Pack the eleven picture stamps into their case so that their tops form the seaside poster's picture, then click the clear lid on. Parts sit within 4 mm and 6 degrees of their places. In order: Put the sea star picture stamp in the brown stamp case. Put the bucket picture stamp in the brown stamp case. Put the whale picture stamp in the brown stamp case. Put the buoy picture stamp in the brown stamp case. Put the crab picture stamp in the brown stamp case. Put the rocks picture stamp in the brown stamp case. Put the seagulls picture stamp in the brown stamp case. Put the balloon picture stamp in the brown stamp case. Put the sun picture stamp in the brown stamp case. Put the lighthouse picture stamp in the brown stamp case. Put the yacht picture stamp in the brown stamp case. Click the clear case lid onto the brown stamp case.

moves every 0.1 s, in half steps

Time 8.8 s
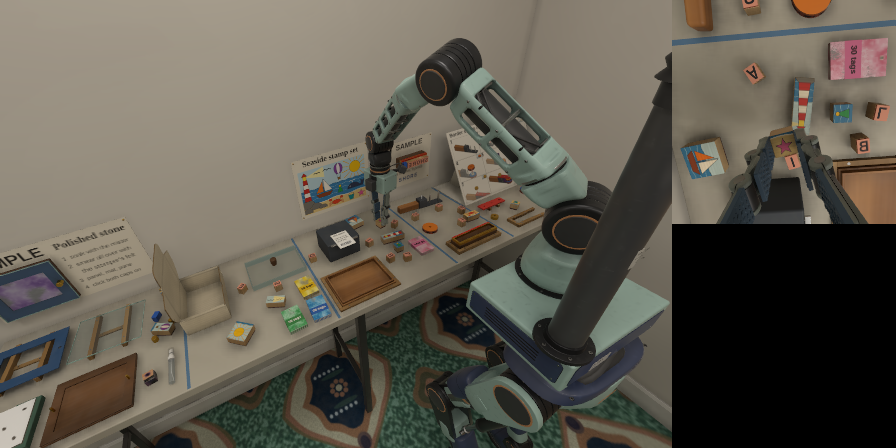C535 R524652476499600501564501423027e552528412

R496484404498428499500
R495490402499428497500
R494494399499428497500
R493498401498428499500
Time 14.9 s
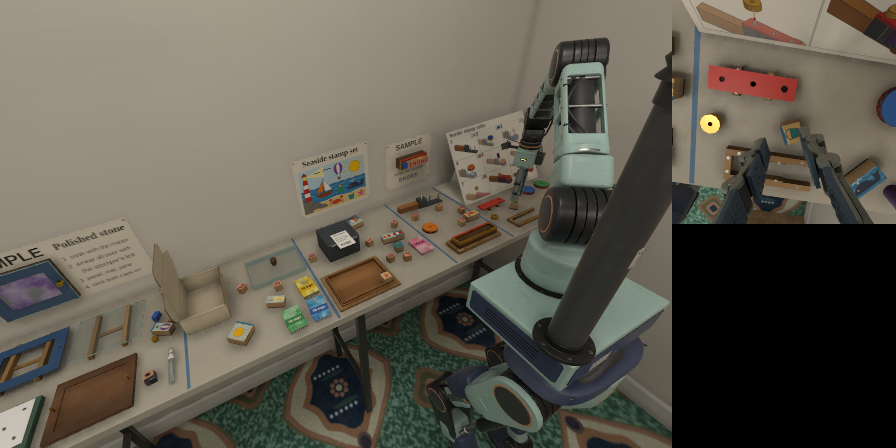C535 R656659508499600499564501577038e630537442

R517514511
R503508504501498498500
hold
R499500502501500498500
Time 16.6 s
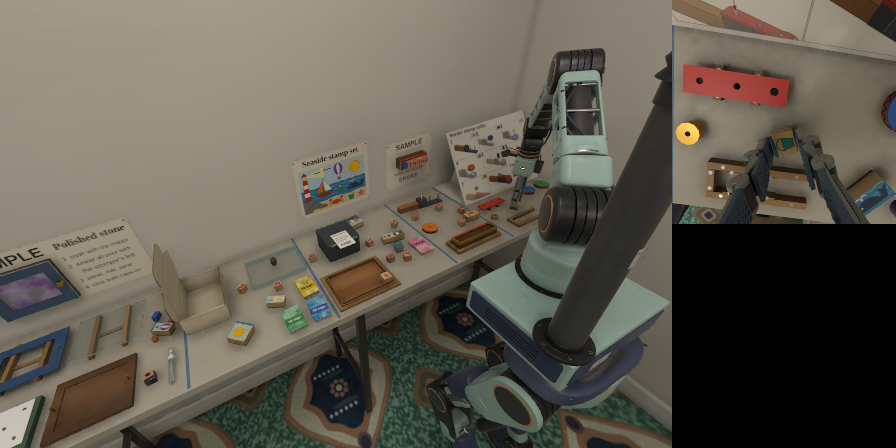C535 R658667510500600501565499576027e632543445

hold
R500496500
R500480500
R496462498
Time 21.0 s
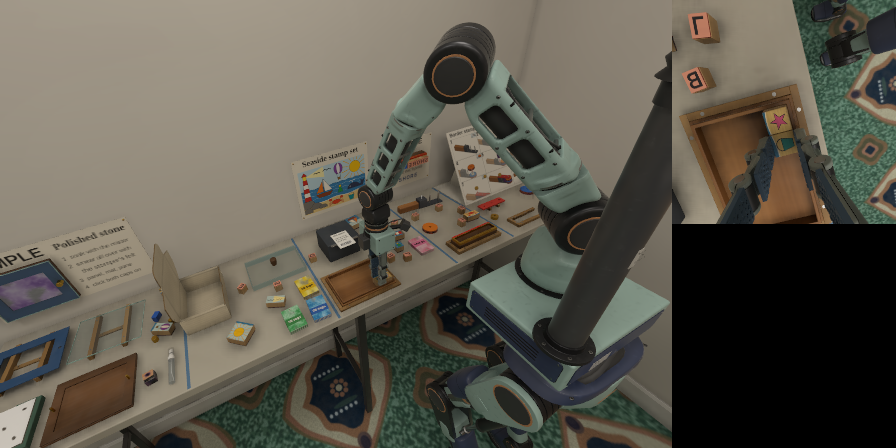C535 R515666421500600500543500410027e547521387

hold
R500500500
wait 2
R500500500500500500510
R500500500500500500507
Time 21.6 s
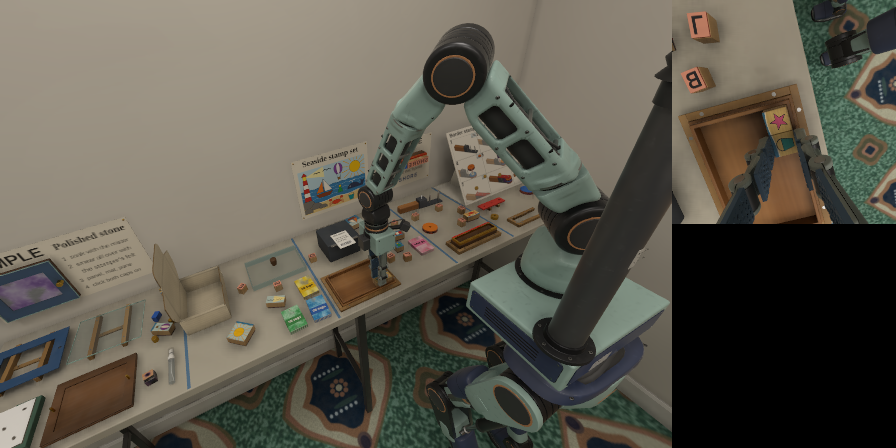C535 R515666421500600500544500410027e547521387

hold
hold
R500492500
R500478500
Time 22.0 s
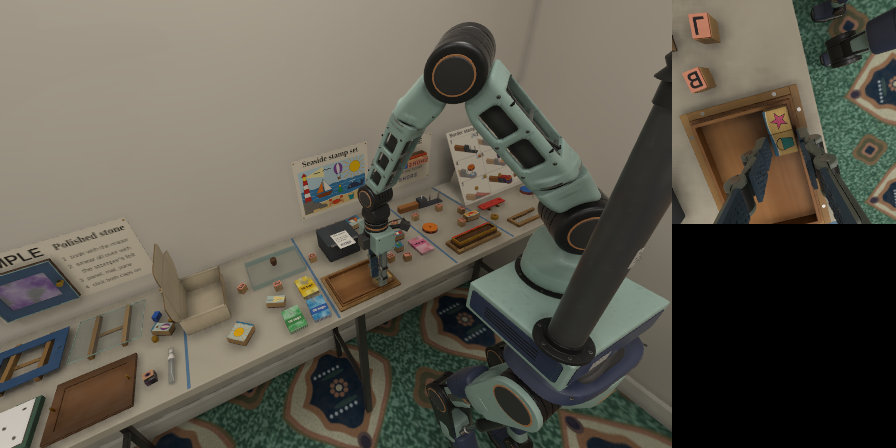C535 R515665421500600500544500410034e547521386

R516468508500494500500
R541466520500484500500
R571468537500472500500
R594474548500462500500
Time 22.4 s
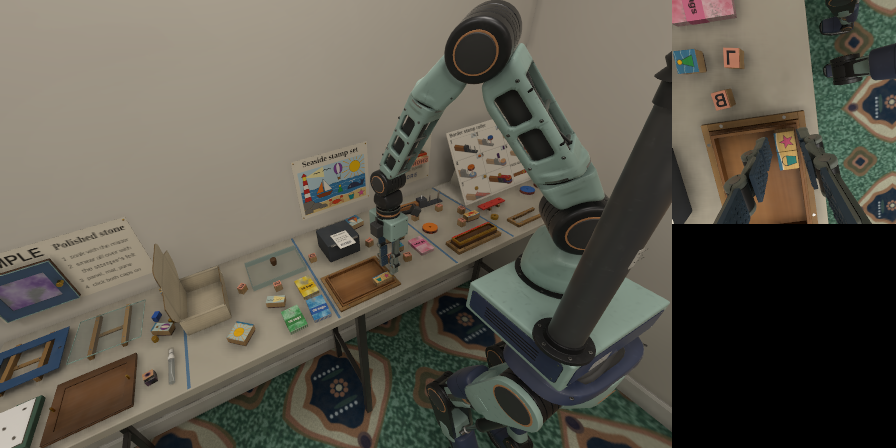C535 R523658425500600500554500416034e555515388

R609480556500456500507
R610484556500454500500
R610488556499454497513
R610490556499454497500
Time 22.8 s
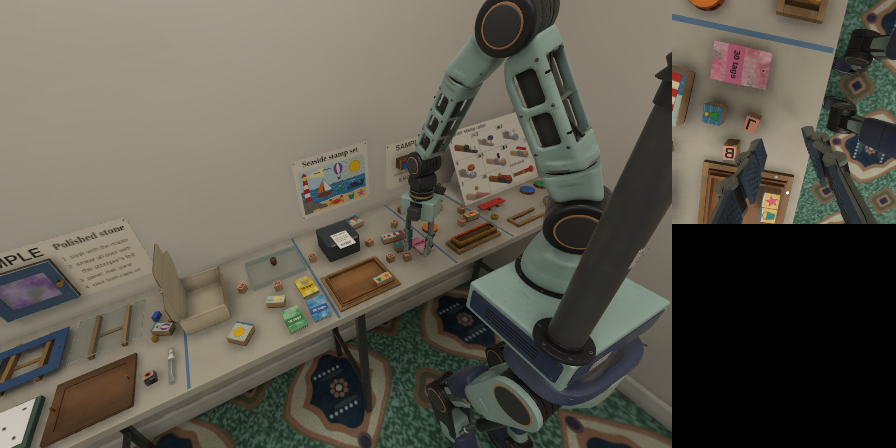C535 R550654439499600500581500442047e570509398

R610492558500454500507
R614494558500454500500
R612496557501454498508
R612496557501454498500
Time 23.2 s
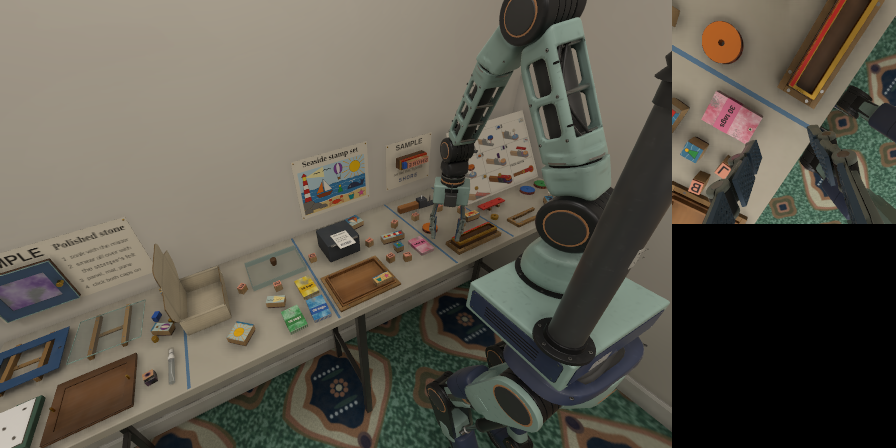C535 R575653451499600500596501473060e584508406

R611496559501454498507
R613496560501454498500
R614498558501454498500
R611498559501454498500
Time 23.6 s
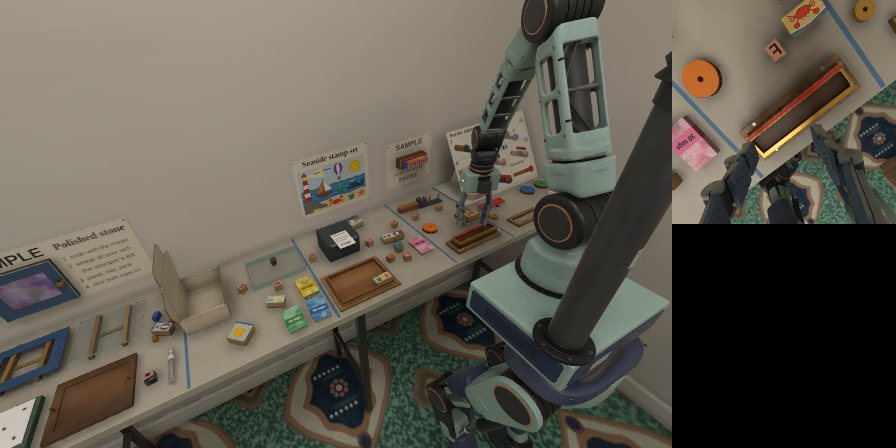C535 R600652464500600500600500507066e596509414

R611500559501454498500
R611500559501454498500
R614502558500452500500
R612502557500454500500
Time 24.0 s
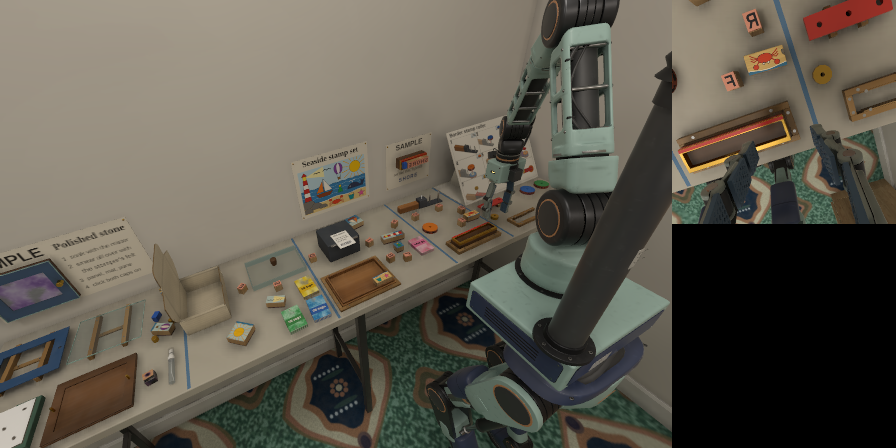C535 R624652476499600499591501541066e609513422

R613502560503454499500
R611502559503454499500
R614504558501454498500
R614506558501454498500
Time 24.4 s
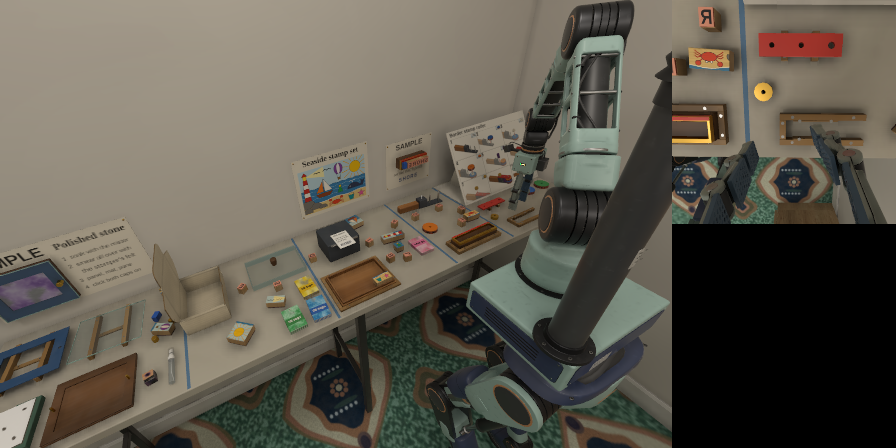C535 R646653487500600499575501566066e624521429

R613508560503454499500
R611510559503454499500
R610512558503454499500
R611514559502454501500
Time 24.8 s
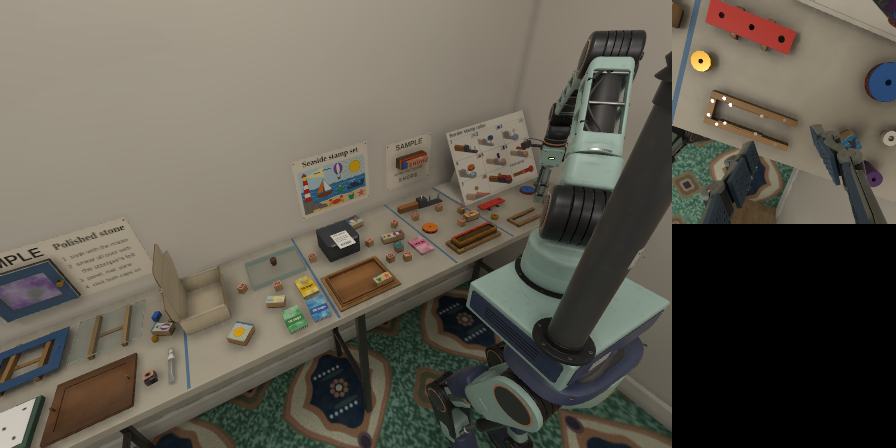C535 R674655501500600500544501590066e640534435

R601518552503460499500
R585522544501466498500
R557520533501476498500
R529518519503486499500
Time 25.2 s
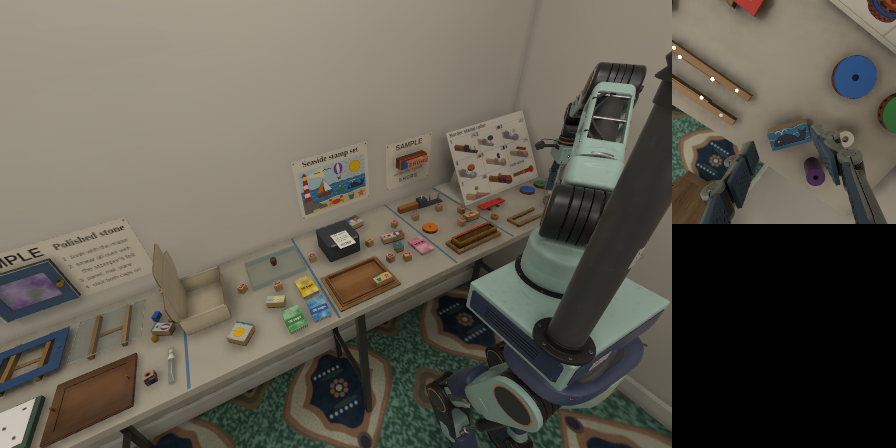C535 R690660509499600499523501597066e651551440

R512512508
hold
hold
hold
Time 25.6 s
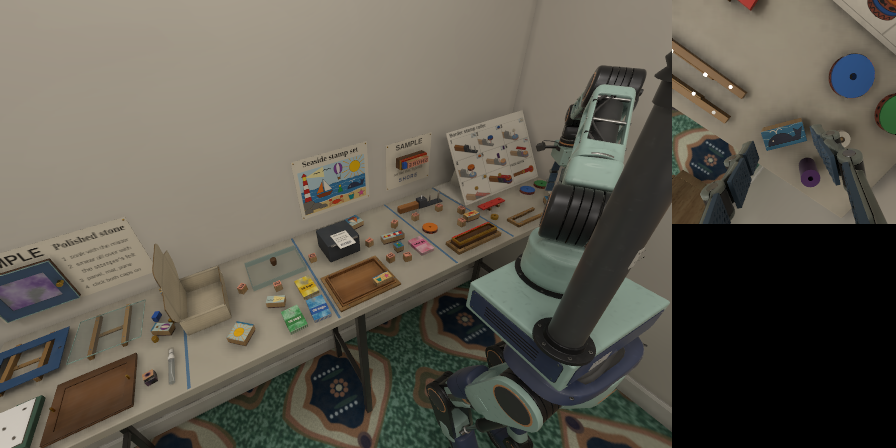C535 R691661510500600500522500598066e653553440

hold
R500514500
R500530500
R500532500
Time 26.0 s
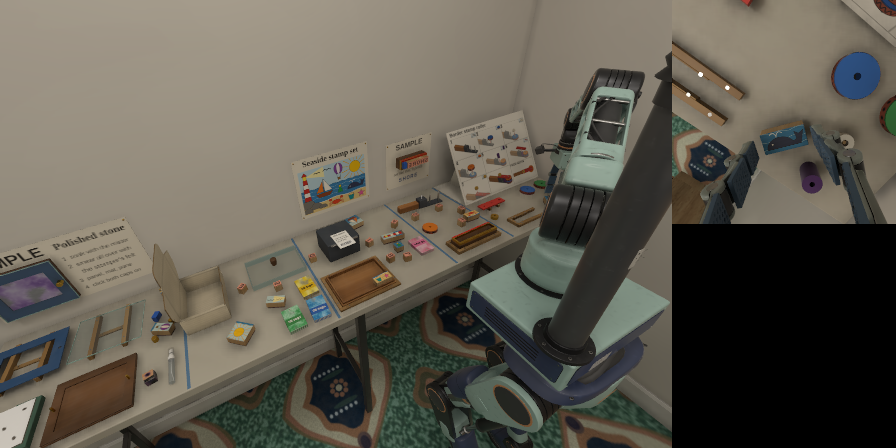C535 R691665510500600500522500598066e653554441

R500526500501500498500
R500514500
hold
hold
R500500500500500500483
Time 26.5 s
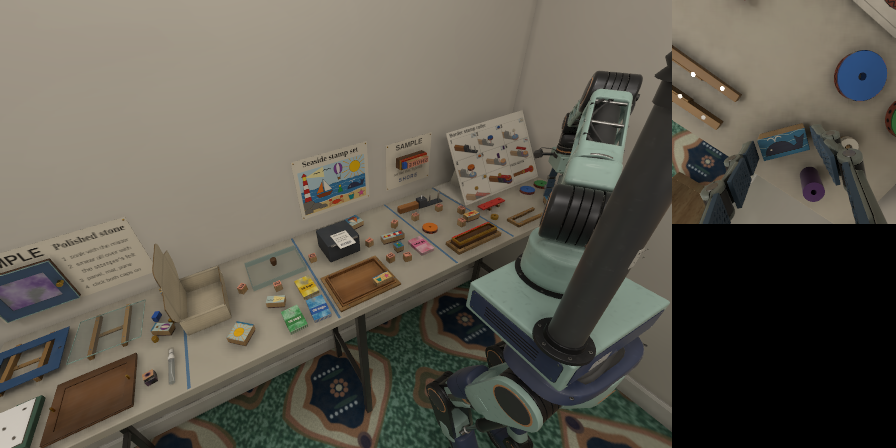C535 R691667510501600500522499598066e653556441

hold
hold
hold
R500496500
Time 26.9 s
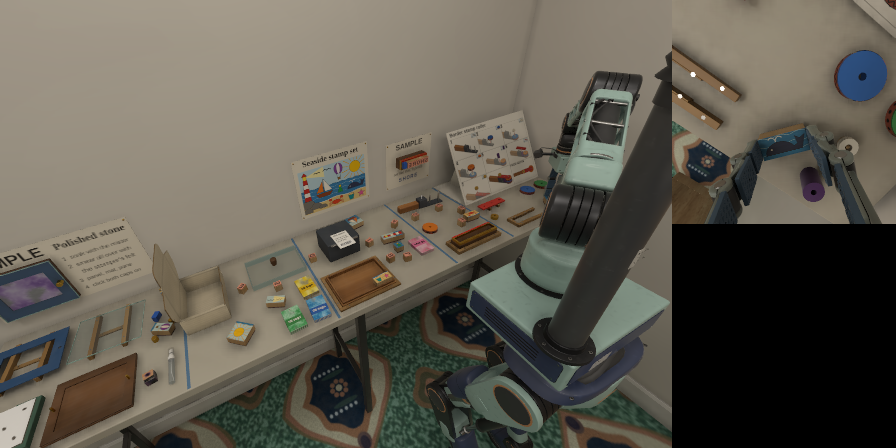C535 R691667510501600500522499598055e653556441

R500480500
R496462498
R478450489500504500500
R455450478500508500500
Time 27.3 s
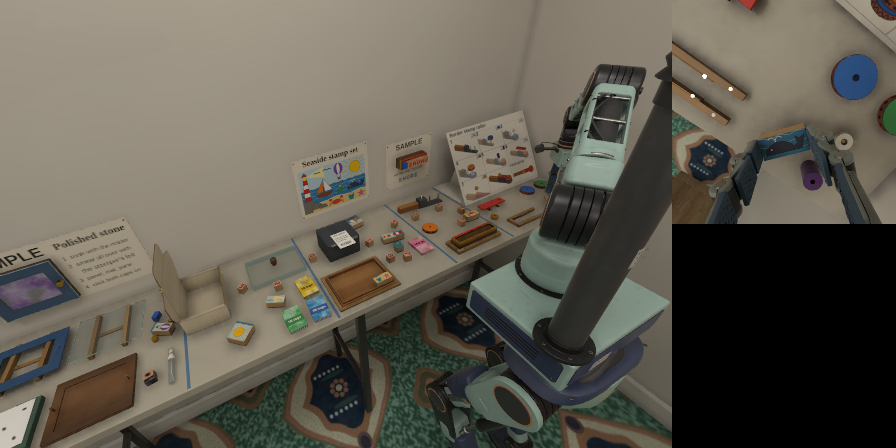C535 R690662509501600501522499598055e651550440

R424458465500512500500e451420478
R399472452499514502500
R386480446497516501500
R386484446497516501500
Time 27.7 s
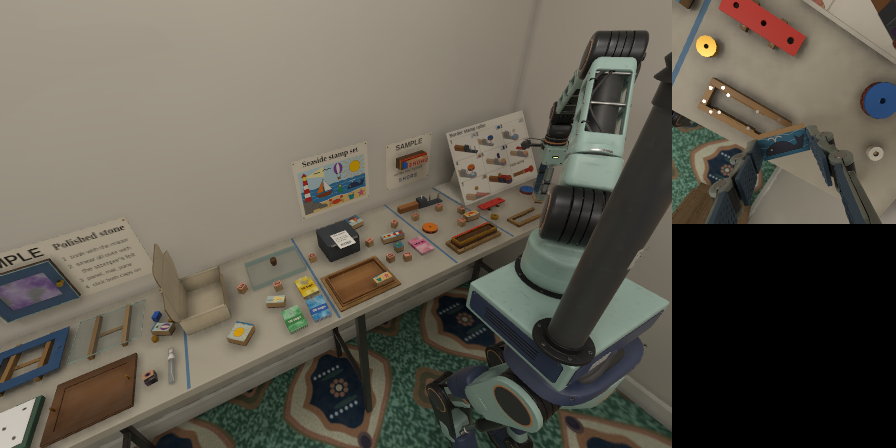C535 R669654500501600501533498594055e639532434

R384488445497516501500
R382488445497516501500
R386490446499518502500
R386492446499518502500
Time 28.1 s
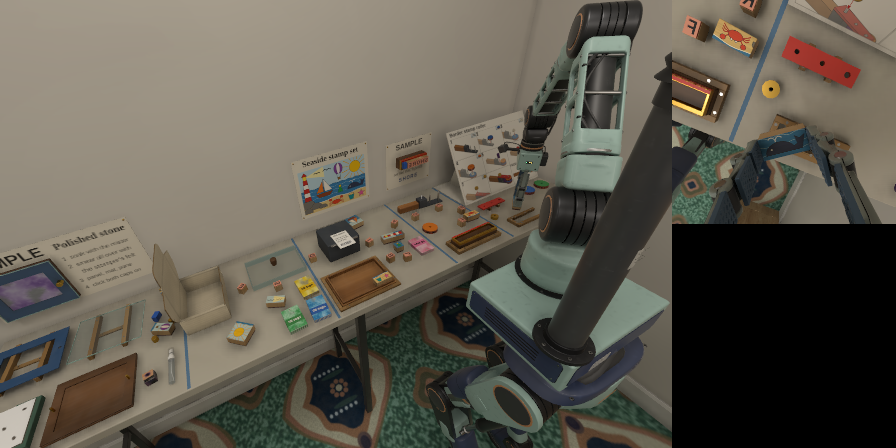C535 R644651489501600501545498589055e625520427

R384494445499516502500
R384494445497516501500
R388496447497516501500
R386496446499516502500
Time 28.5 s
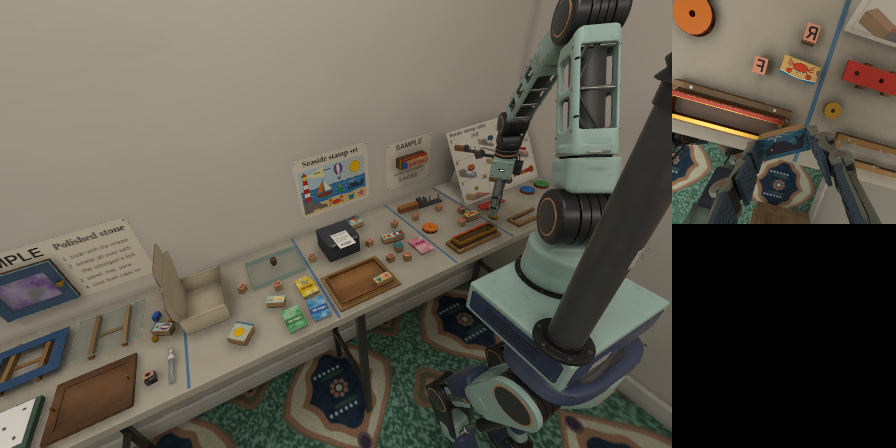C535 R619650477501600501556499583055e612513420

R386496446499518502500
R386498446499518502500
R385500448499516502500
R385500448499516502500
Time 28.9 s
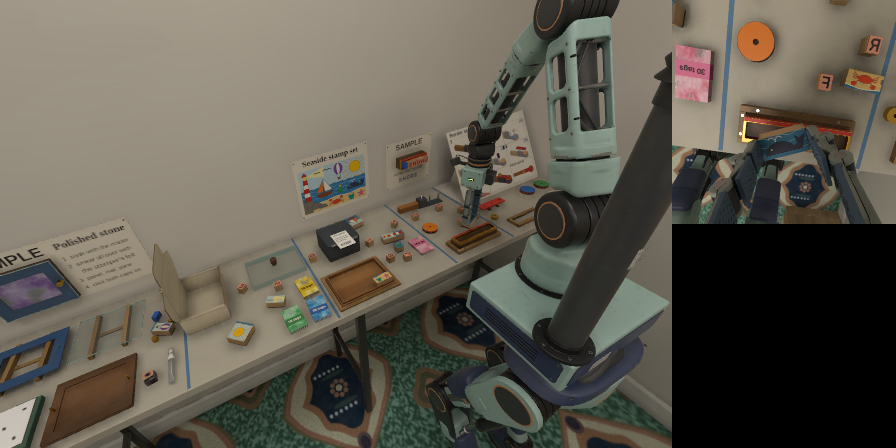C535 R594649465501600501566499575055e600509413

R386500446499518502500
R386500446499518502500
R386502446499516502500
R387502449499516502500
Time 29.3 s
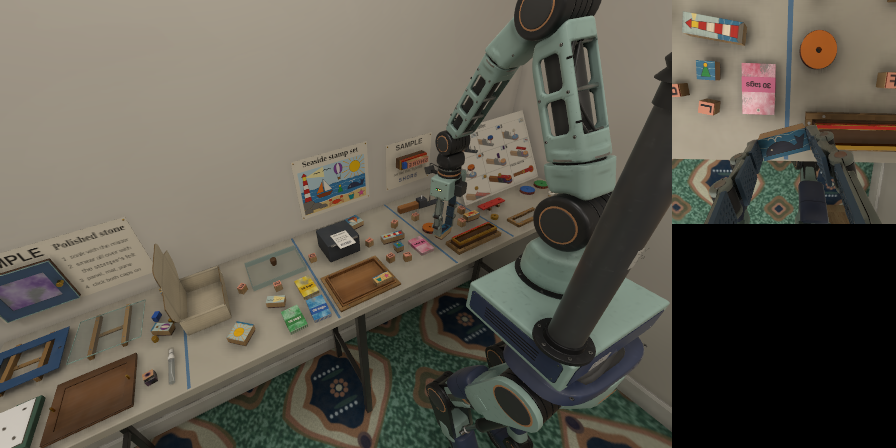C535 R569650454501600501575499566055e590507408

R385504448499518502500
R385506448499518502500
R385508448499518502500
R388508447499516502500
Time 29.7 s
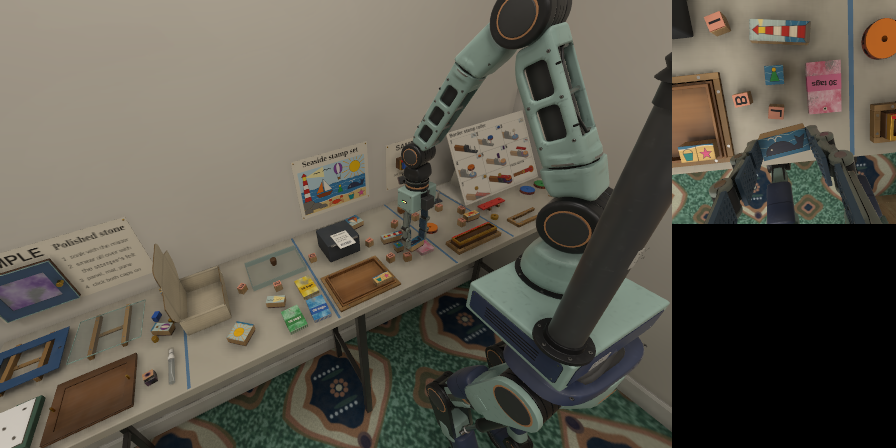C535 R543651443501600500583499556055e577509404

R388512447499516502500
R392516452499516502500
R405520458499514502500
R429522467501510503500
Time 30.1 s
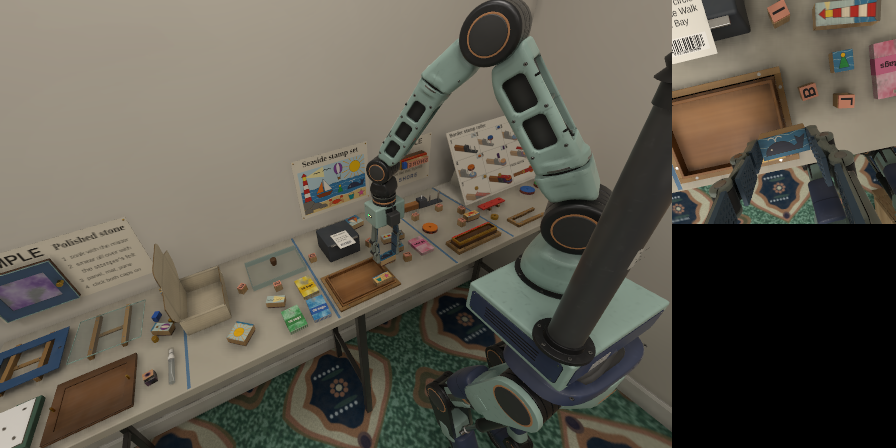C535 R522654433501600500588499547055e564514402

R459518480501506503500
R482514491499504502500
R494508499
hold
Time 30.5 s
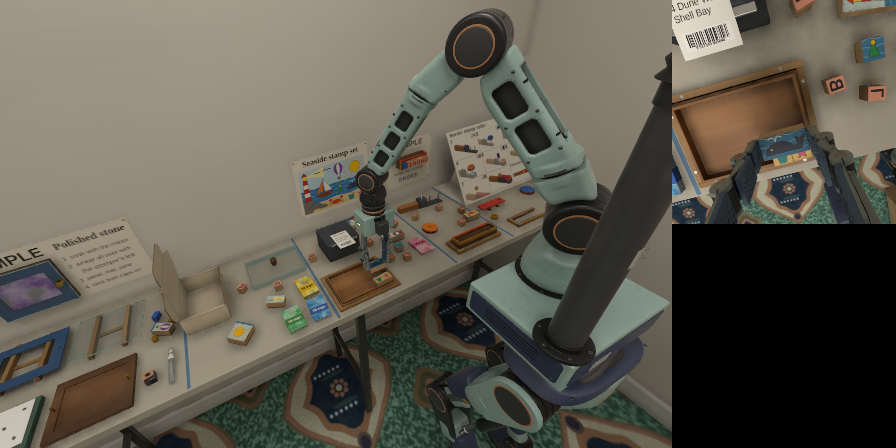C535 R514657429500600500590500543055e559517401

hold
hold
R502506501
R502514501
R502526501
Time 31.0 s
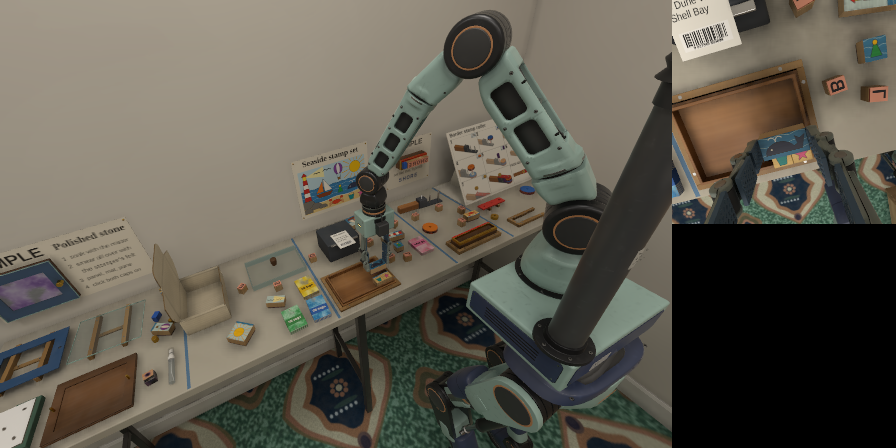C535 R514658429500600500590501543055e558518402

R501532498
R503530499
R506522496
R505514498
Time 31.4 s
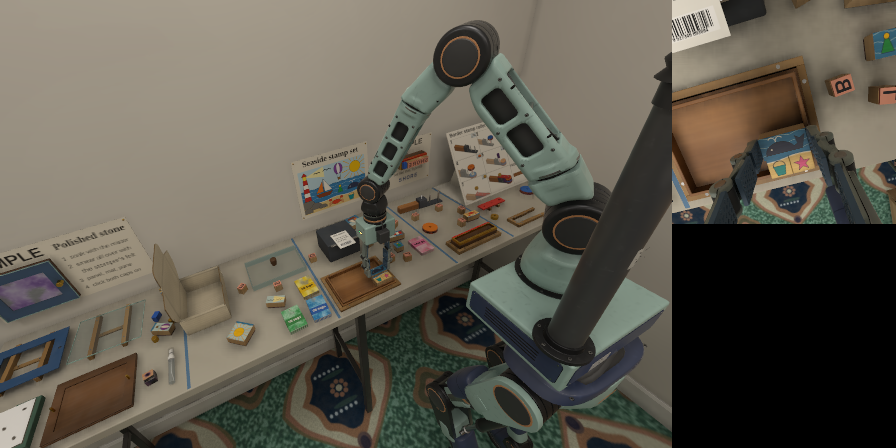C535 R515665429500600500590500543055e555521404

R501508498
hold
R500500500
hold
hold
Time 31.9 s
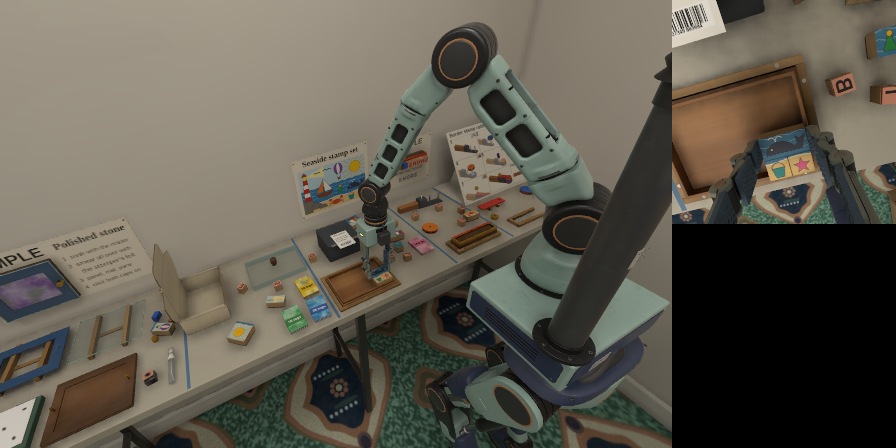C535 R515666429500600500590501543055e555521405

R500500500500500500510
R500500500500500500507
hold
hold
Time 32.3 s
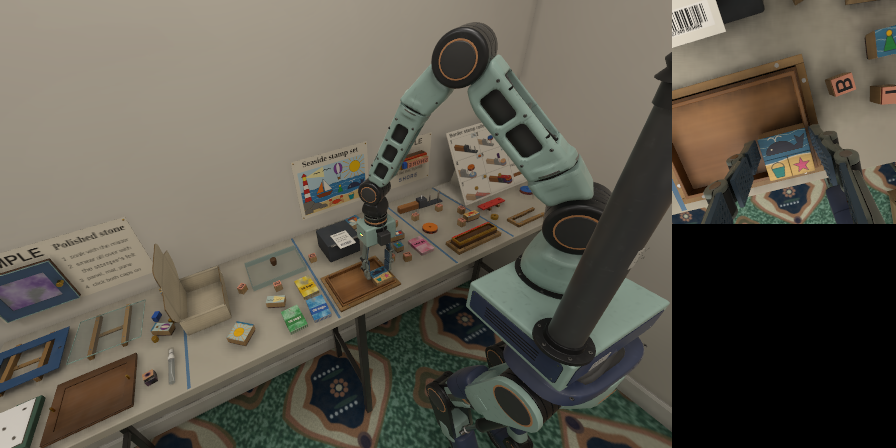C535 R515666429500600500590501543062e555521405

R500492500
R500480500
R503468504500508500500
R509462513500520500500
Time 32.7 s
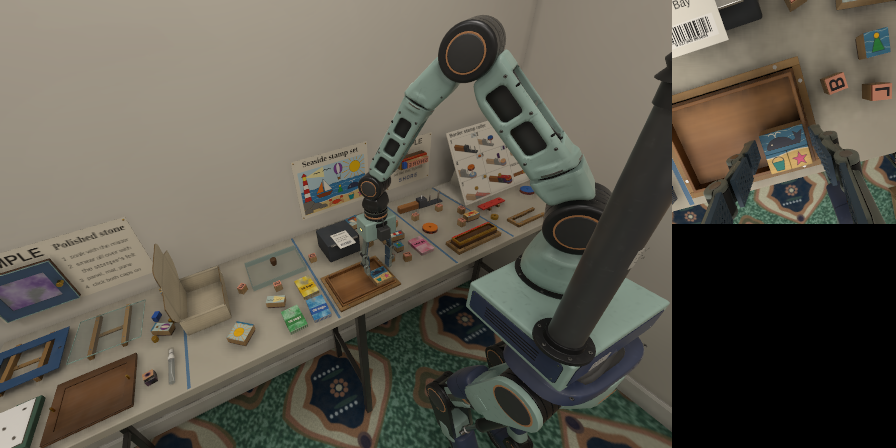C535 R516661429499600500592501539062e557519403

R518464527500536500491
R527470540500556500500
R531478546500566500480
R532482549501570498500
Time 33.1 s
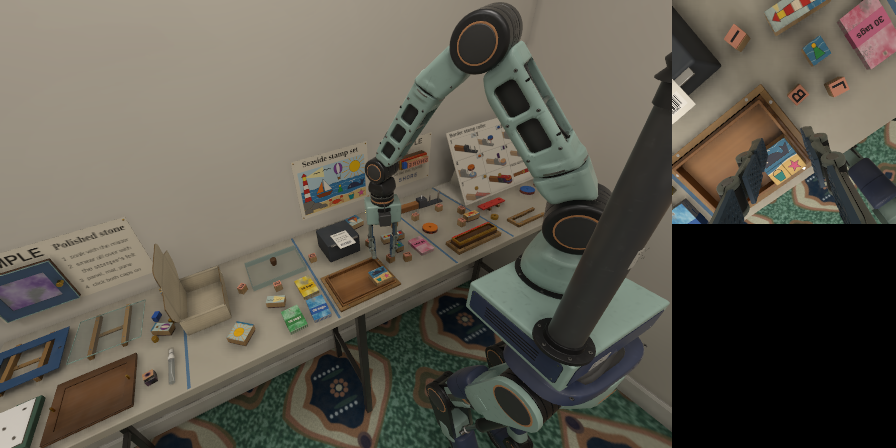C535 R522655438499600500600501498042e562515402

R532490549501572498494
R532494549500572500500
R533498550500570500500
R533502550500570500500
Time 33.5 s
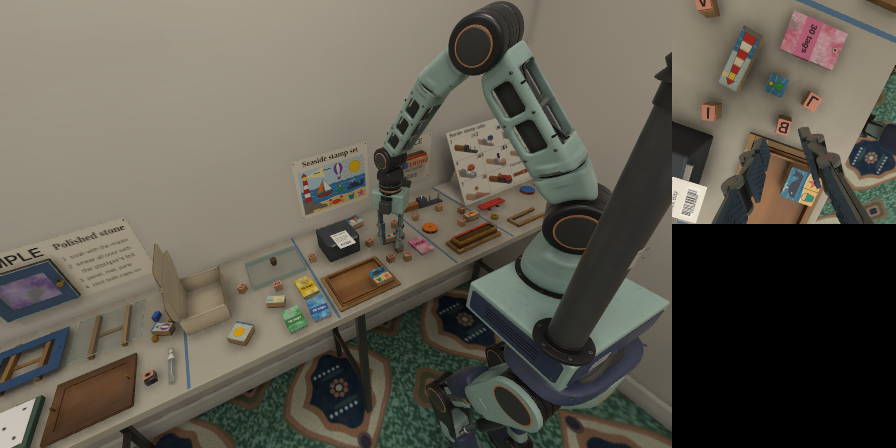C535 R529654449499600500585501447038e562516403

R532508549501570498500
R532514549501570498500
R528520543500560500500
R524524534502548501500
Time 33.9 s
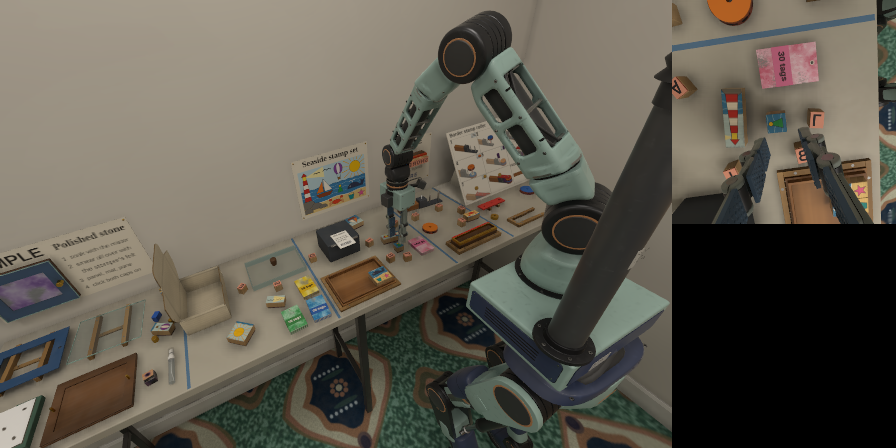C535 R535657459500600500550500414038e559519407

R515524523502532501500
R506520510500516500500
R503512504501506498500
hold
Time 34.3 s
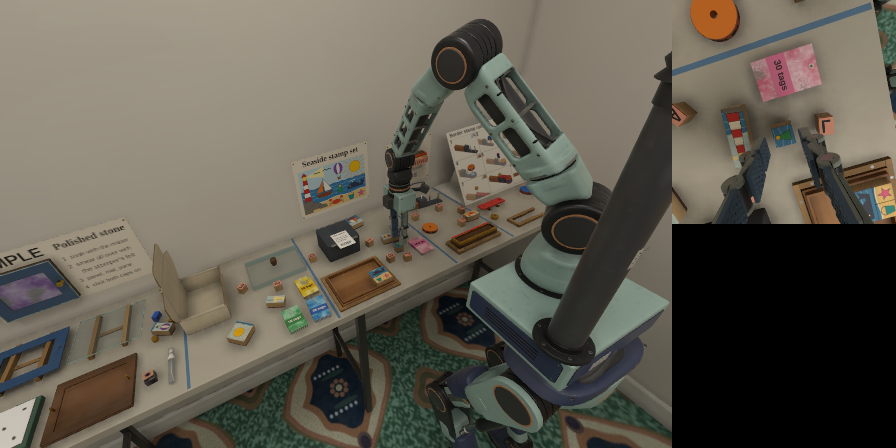C535 R537661461500600500540500408038e557522410

R500502500
hold
hold
R500514500
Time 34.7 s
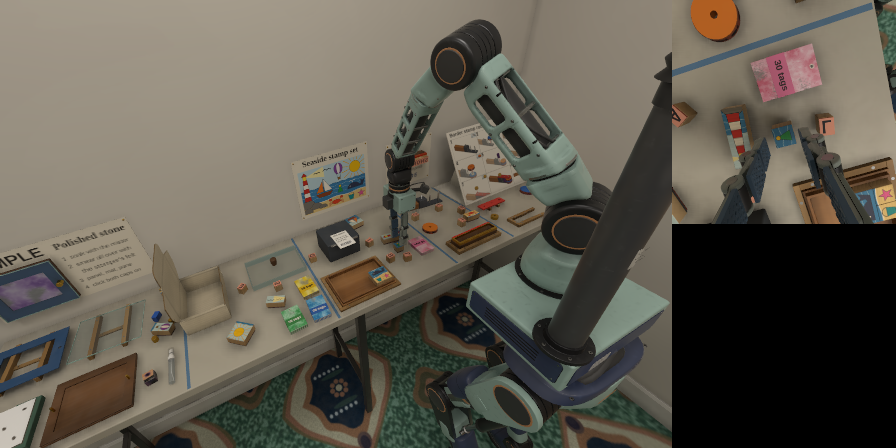C535 R537661461500600501540500408038e557522410

R500528500499500502500
R500532500
R500526500
hold
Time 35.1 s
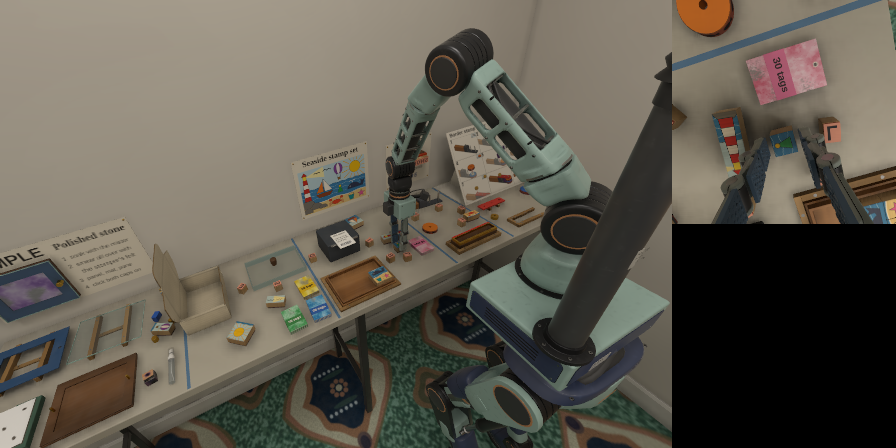C535 R537667461500600500540500408038e555525413

R500504500
hold
hold
R500500500500500500483
hold
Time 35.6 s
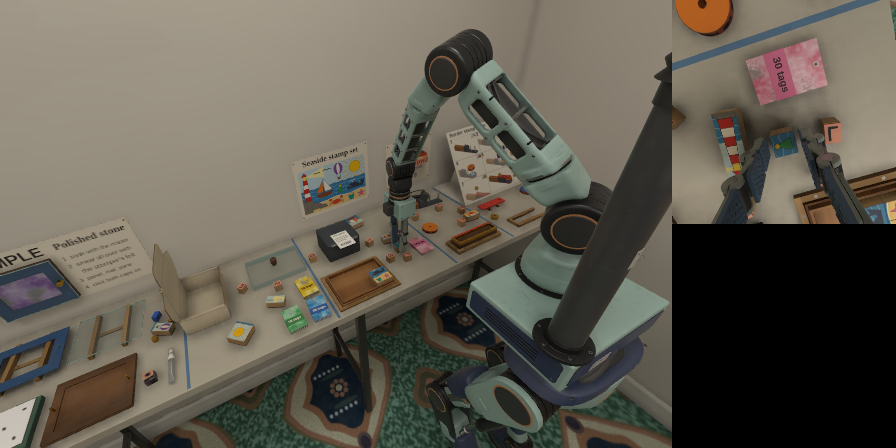C535 R537667461499600500540500408036e555526413

hold
hold
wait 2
R500498500
R500482500
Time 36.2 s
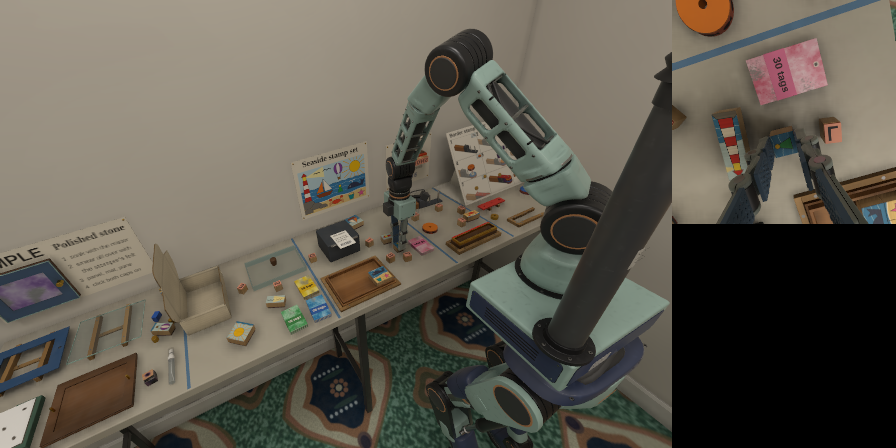C535 R537667461499600500540500408027e555526413

R499462497
R490444488
R478438476
R458442450501498498500
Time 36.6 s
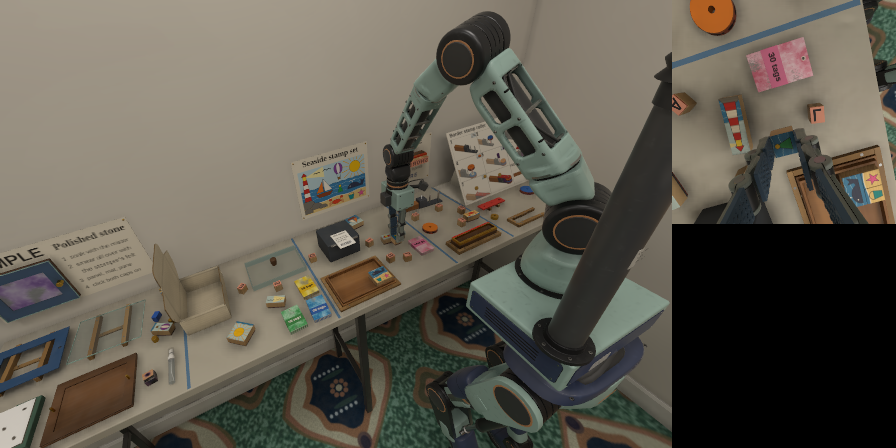C535 R534655457499600500540501408027e558519406

R439456425
R426474410500496500500
R422486408
R424500409498498499500
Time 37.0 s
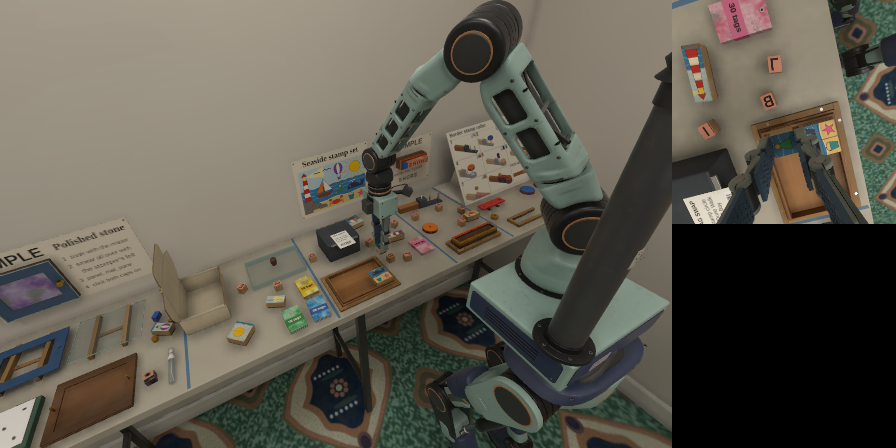C535 R518650438499600501542501409027e557515392

R425512412498498499500
R440528428
R458536450499498502500
R478530476
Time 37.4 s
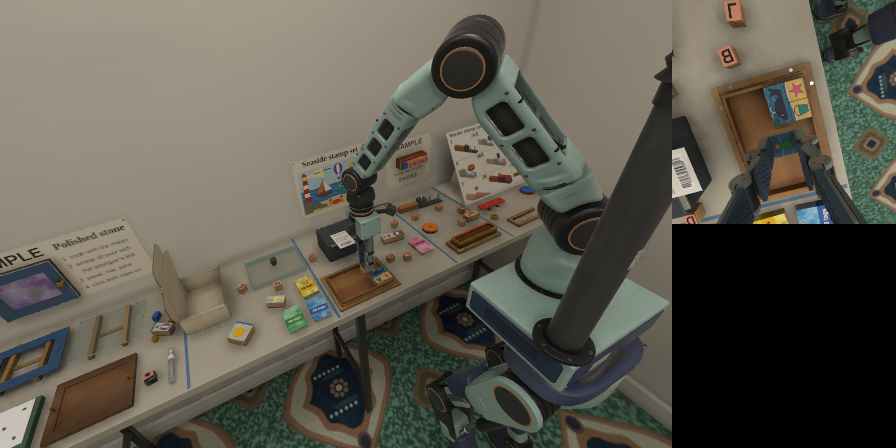C535 R506656424500600500543500410027e549519385

R491520491
R499510497
hold
hold
hold
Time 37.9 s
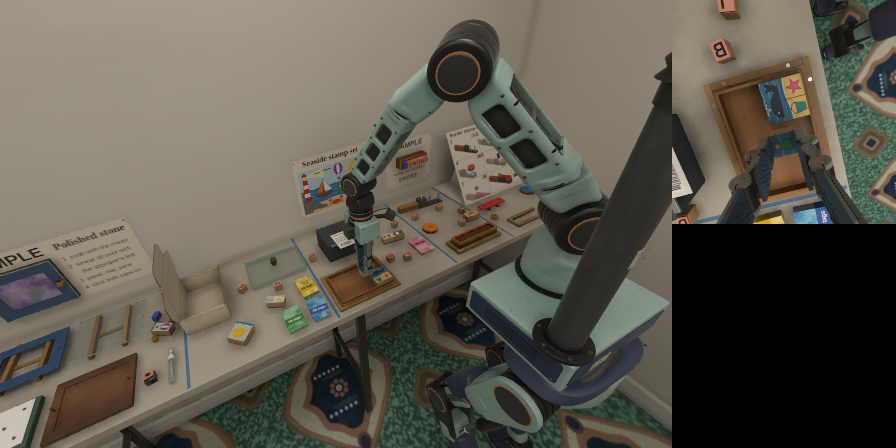C535 R505658424499600500543500410027e548520386

R499506502
R501514503
R501526503
R500532500
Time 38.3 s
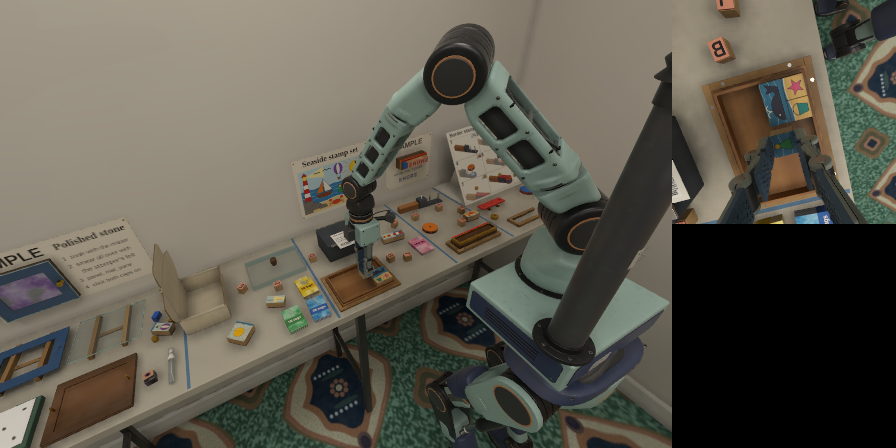C535 R505661424500600500543500410027e546522387

R502530501
R504522502
R504514502
R500508500
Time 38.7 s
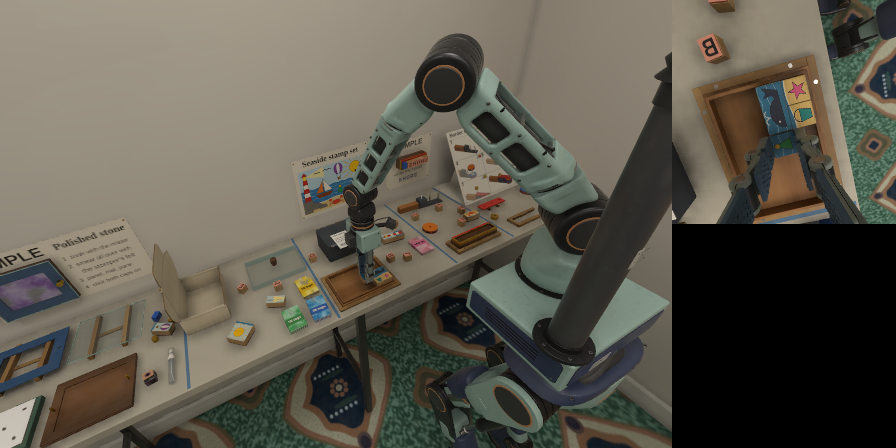C535 R506666424500600500543500410027e544525389

hold
R500500500
hold
hold
R500500500500500500510
